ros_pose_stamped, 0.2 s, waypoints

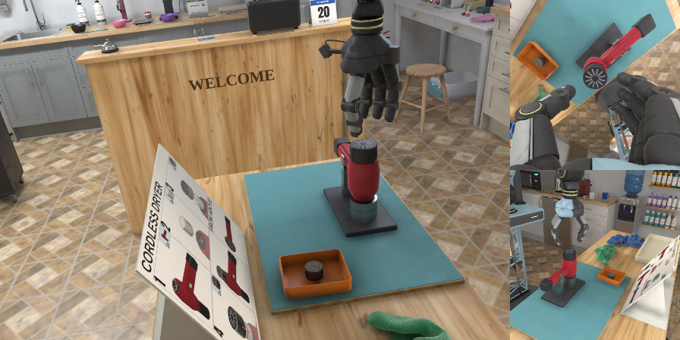R 691 -81 274, -1 0 -100, -59 -80 1, 75, tips 0 -47 176, 30 45 178, 0 51 178, -30 45 178. Camera 861 810 634, 8 -88 -46, -99 -3 -10
pose: {position: {x: 0.6910, y: -0.0807, z: 0.2738}, orientation: {x: 0.950, y: -0.313, z: -0.004, w: 0.003}}
gripper: {position: 0.0745}
thumb: {thumb_x: 0.0000, thumb_y: -0.0472, thumb_z: 0.1760}
index: {index_x: 0.0303, index_y: 0.0452, index_z: 0.1780}
middle: {middle_x: 0.0000, middle_y: 0.0506, middle_z: 0.1784}
ring: {ring_x: -0.0303, ring_y: 0.0453, ring_z: 0.1778}

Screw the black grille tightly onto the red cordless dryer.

pose: {position: {x: 0.6685, y: -0.0779, z: 0.3190}, orientation: {x: 0.949, y: -0.315, z: -0.009, w: 0.007}}
gripper: {position: 0.0936}
thumb: {thumb_x: 0.0000, thumb_y: -0.0573, thumb_z: 0.1761}
index: {index_x: 0.0303, index_y: 0.0553, index_z: 0.1780}
middle: {middle_x: 0.0000, middle_y: 0.0581, middle_z: 0.1785}
ring: {ring_x: -0.0303, ring_y: 0.0549, ring_z: 0.1779}
